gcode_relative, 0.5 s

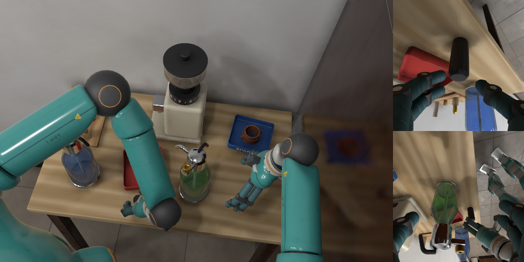R 542 -36 240, -22 33 -92, -83 -56 0, 110, tips 0 -64 146, 12 63 147, -12 63 147. L 351 148 86, 3 60 -80, -100 2 -2, 40, tips 0 32 146, 12 -25 147, -12 -26 147. Base. Camera 164 -258 1142, 37 38 -85, 76 -64 4

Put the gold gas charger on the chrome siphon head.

T1 G91 G1 X-8.1 Y25.8 Z-37.7 A15.0 B9.7 C-10.2 S110.1
T2 G91 G1 X14.6 Y113.6 Z-1.9 A-14.7 B-0.3 C38.6 S20.2
T2 M100 (thumb) 0.0 -5.9 -1.4
T2 M100 (index) 0.0 6.1 -1.5
T2 M100 (middle) 0.0 4.2 -1.5
